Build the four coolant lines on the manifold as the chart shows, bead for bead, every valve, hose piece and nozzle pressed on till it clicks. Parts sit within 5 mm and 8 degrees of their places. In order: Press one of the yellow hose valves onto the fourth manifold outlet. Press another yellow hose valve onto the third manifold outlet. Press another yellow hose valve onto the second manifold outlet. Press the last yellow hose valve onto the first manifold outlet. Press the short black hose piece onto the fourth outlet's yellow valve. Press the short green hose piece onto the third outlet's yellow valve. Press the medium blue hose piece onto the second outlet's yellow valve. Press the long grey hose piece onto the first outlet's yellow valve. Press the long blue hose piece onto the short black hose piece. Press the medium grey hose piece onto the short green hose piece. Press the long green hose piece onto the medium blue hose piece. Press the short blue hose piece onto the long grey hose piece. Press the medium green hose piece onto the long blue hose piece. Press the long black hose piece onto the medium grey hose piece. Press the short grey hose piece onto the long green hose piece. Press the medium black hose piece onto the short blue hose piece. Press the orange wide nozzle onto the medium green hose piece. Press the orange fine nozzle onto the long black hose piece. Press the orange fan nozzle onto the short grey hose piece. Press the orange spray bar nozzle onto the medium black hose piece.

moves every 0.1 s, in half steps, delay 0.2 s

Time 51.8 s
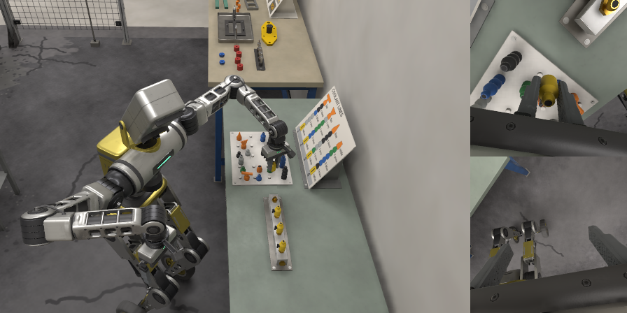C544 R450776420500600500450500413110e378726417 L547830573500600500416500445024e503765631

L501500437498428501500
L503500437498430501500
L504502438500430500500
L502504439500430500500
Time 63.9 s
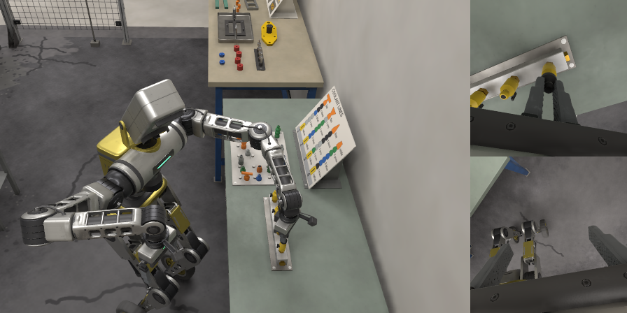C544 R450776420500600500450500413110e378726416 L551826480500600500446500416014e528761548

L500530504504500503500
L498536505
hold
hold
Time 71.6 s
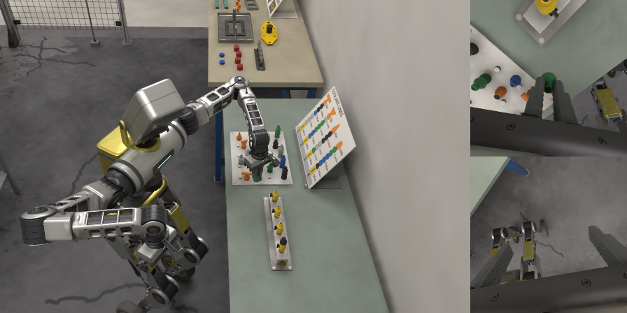C544 R450776420500600500450500413110e378726416 L530827555500600500417500444014e508762626

L540482397497510499500e557472400
L540480397499510498500e548478400
L540480397499508498500
L538484398499508498500
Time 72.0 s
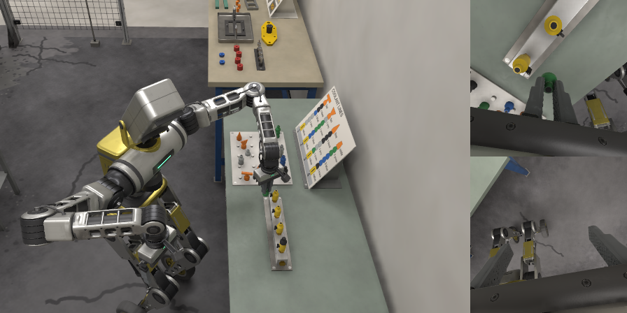C544 R450776420500600500450500413110e378726416 L538823533500600500414500449014e523756605

L536488403500508500500
L533492411500508500500
L527500427499506498500
L523508445499504498500
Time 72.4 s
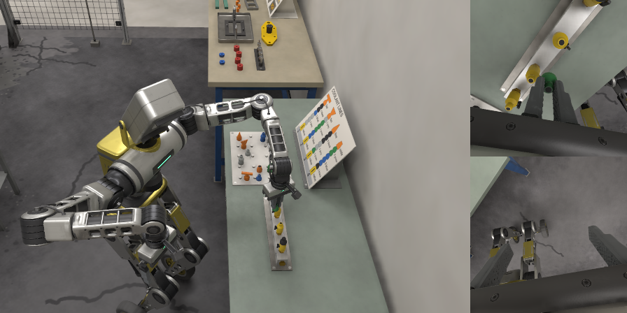C544 R450776420500600500450500413110e378726416 L546819511500600501411500455014e530754583

L516512468497504499500
L508512485
L503510496
hold
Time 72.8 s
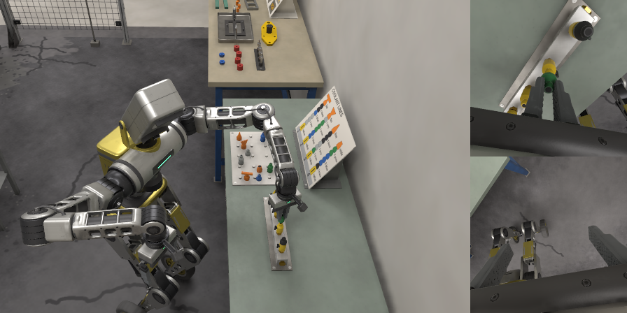C544 R450776420500600500450500413110e378726416 L550821501500600500409500458014e531755570

L500500500
hold
L500500500
L500512500
L500522500
L500524500
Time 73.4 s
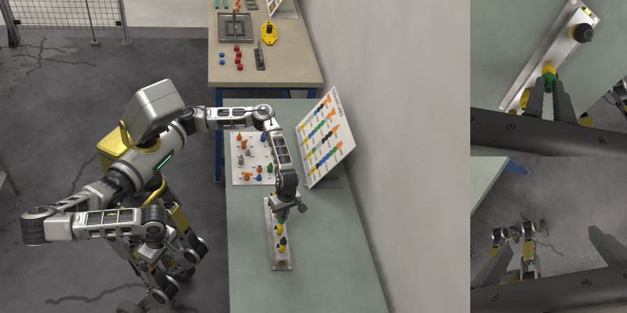C544 R450776420500600500450500413110e378726416 L550822500500600499409500458014e531756569

L500522500
L499522503503500501500
L500522504
L498530505
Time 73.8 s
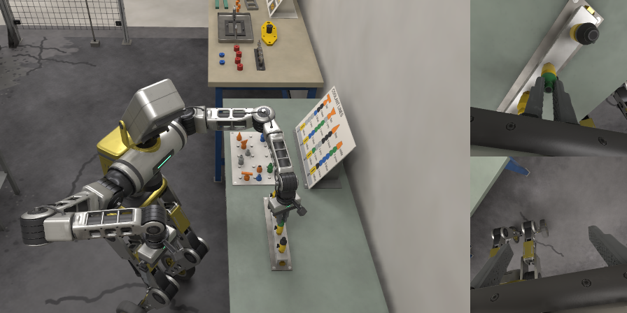C544 R450776420500600500450500413110e378726416 L550826500500600500409500458014e531758569

L499534507502500504500
L498534505
L498534505504500503500
hold
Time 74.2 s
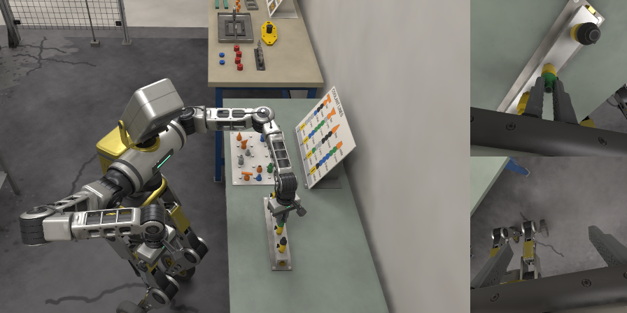C544 R450776420500600500450500413110e378726416 L550826500500600499409500458014e531758569

hold
L499518503
L501504502500500500500
L500500500
L500496500
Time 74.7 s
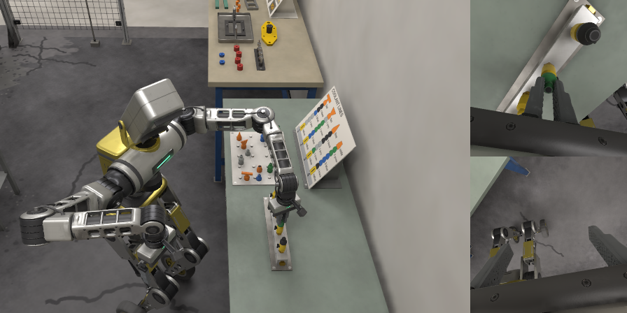C544 R450776420500600500450500413110e378726416 L550826500500600500409500457014e531758568

hold
hold
L500498500500500500512
L500500500
hold
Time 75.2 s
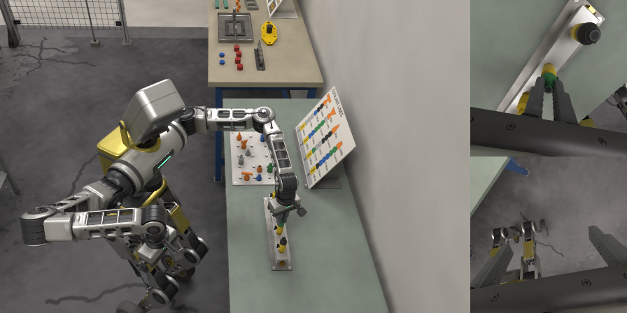C544 R450776420500600500450500413110e378726416 L550826500500600500410500457014e531758569

hold
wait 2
L500486500e498486501
L501470506500502500500
L499460529
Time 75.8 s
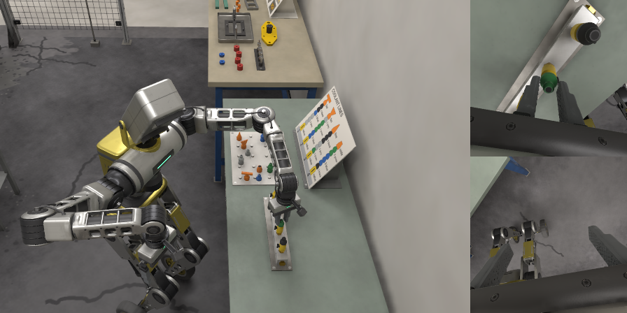C544 R450776420500600500450500413110e378726416 L550826500500600500410500457026e531758569

L496462557500502500500
L494476585
L492492604500502500500
L492504613501504502500
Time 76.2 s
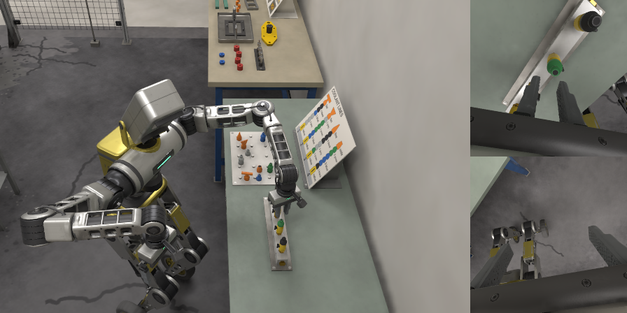C544 R450776420500600500450500413110e378726416 L550818509501600499409500459026e530753581

L492510614
L493512612501504502500
L493512612502504499510
L492514613
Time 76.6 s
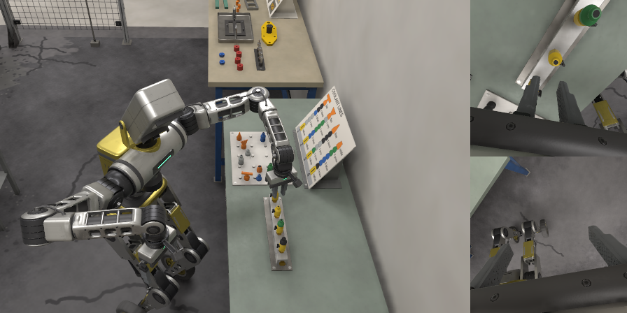C544 R450776420500600500450500413110e378726416 L548819533500600499408500461026e524756604

L492514613500502500500
L492514613501502502500
L492514613501504502500
L493514612
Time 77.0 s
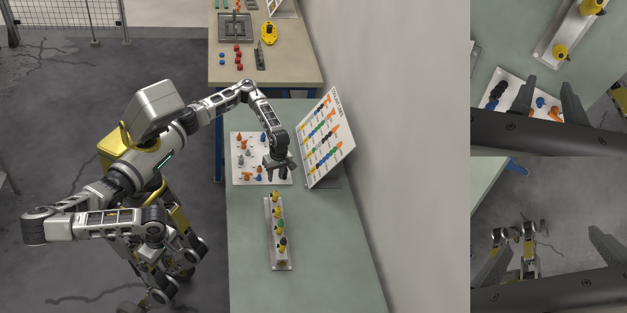C544 R450776420500600500450500413110e378726416 L547822557501600499407500463036e511761623

L493514612502502499500
L493514612502502499500
L492514613500504500500e423528539
L492514614e429530532
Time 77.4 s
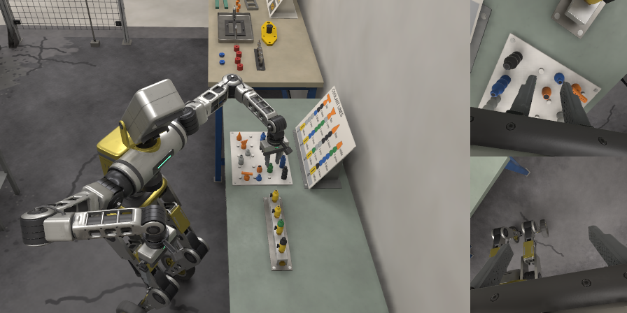C544 R450776420500600500450500413110e378726416 L545825581501600500406500465036e495766636

L493514612501502502500
L492514613503504501500
L492514613
L492516613502502499500e454512511
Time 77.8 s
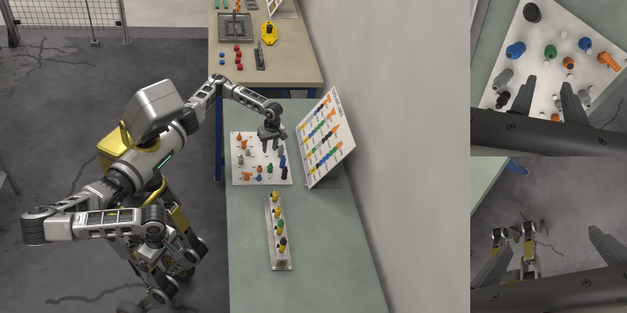C544 R450776420500600500450500413110e378726416 L544828606500600499406500467036e480771642

L492516610502502499500e461514507
L494518603500504500500e471510505
L494520594e481506502
L495522578
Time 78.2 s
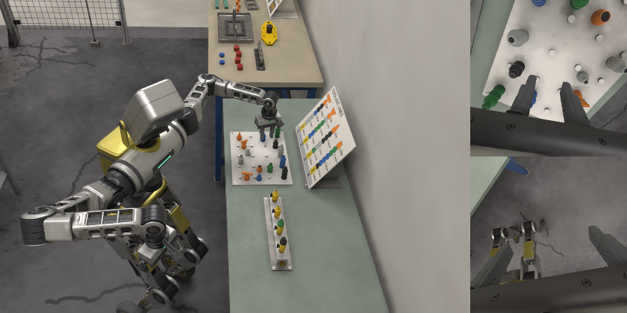C544 R450776420500600500450500413110e378726416 L543831627500600500405500469036e473773644

L496524557502502499500
L498522534
L499518516
hold
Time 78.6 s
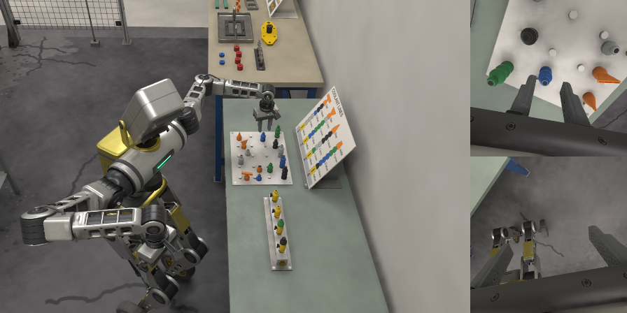C544 R450776420500600500450500413110e378726416 L542836645500600499404500471036e470774645

L501502502
hold
L500500500
L499502498
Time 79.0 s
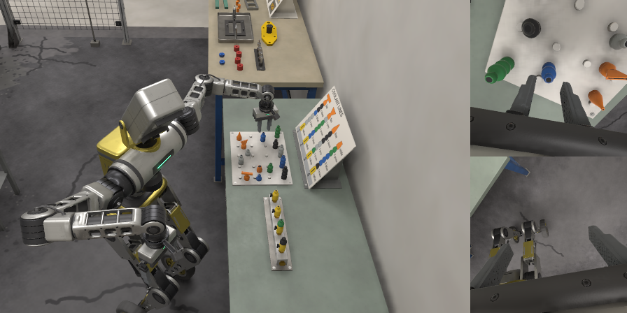C544 R450776420500600500450500413110e378726416 L542838646501600500404500471036e470774645

L500516500
L500532500
L502546499e510510498
L502552499
L500546500
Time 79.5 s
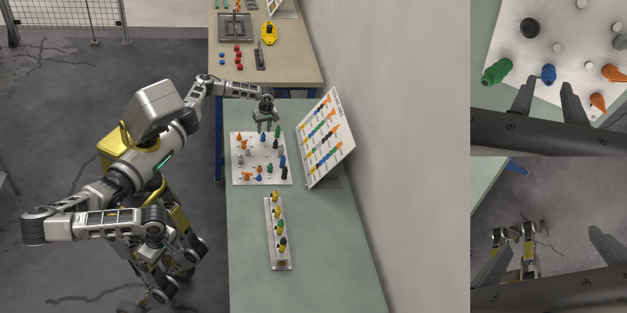C544 R450776420500600500450500413110e378726416 L542842646500600500404500471036e471774645

L500536500
L500524500
L500514500
hold
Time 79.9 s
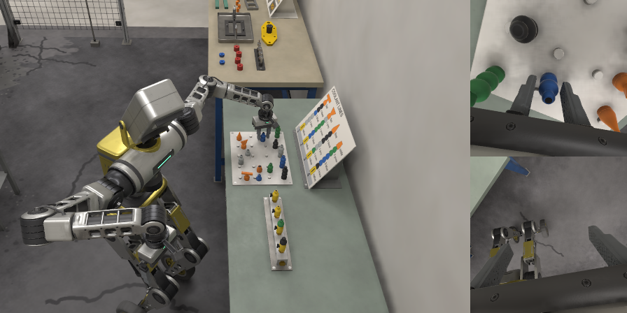C544 R450776420500600500450500413110e378726416 L542851646500600500404500471036e473775644

L500502500
L500500500500500500464
hold
hold
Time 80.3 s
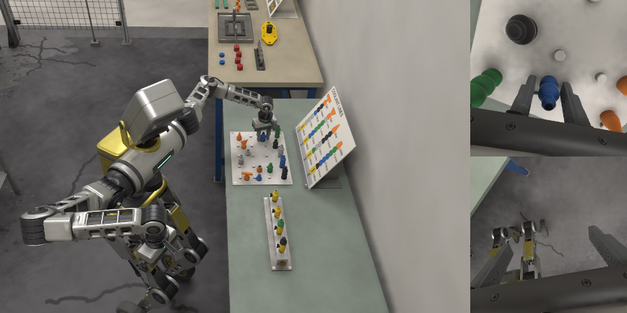C544 R450776420500600500450500413110e378726416 L542853646500600500404500471035e473775644

hold
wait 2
L500486500
L500472496
L501460473
